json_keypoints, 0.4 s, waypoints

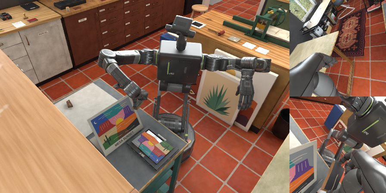R 395 -223 995, 0 -1 -100, -97 25 0, 47, tips 15 4 124, 15 88 125, 7 45 63, -10 42 56, -22 42 51. L 330 364 1041, -1 0 -100, -100 0 1, 96, tips 15 12 123, 21 -106 124, 4 -106 125, -13 -107 122, -28 -104 102. Base. Camera 1310 -61 1913, -73 -10 -68, -15 99 1
{"right": {"points": [395.6, -222.9, 1115.1, 427.8, -232.1, 995.0, 362.6, -214.9, 995.1], "thumb": [15.1, 3.8, 124.4], "index": [15.0, 87.5, 125.4], "middle": [6.5, 45.0, 62.7], "ring": [-10.1, 42.1, 56.2], "little": [-21.9, 41.8, 50.8]}, "left": {"points": [330.8, 363.3, 1161.0, 272.2, 363.6, 1041.3, 388.2, 363.7, 1040.6], "thumb": [15.1, 12.0, 123.1], "index": [21.1, -105.7, 124.2], "middle": [4.0, -106.2, 125.3], "ring": [-12.5, -106.9, 121.6], "little": [-28.1, -104.4, 102.2]}, "base": [0.0, 0.0, 0.000]}

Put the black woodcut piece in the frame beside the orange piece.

{"right": {"points": [413.8, -149.0, 1044.2, 438.8, -141.4, 924.3, 389.6, -157.9, 924.2], "thumb": [15.1, 19.8, 124.2], "index": [16.0, 72.4, 125.1], "middle": [6.5, 45.0, 62.6], "ring": [-10.6, 41.6, 56.9], "little": [-21.5, 41.8, 50.8]}, "left": {"points": [330.9, 364.2, 1161.0, 272.4, 364.4, 1041.2, 388.4, 364.6, 1040.7]}, "base": [0.2, -0.1, 0.000]}
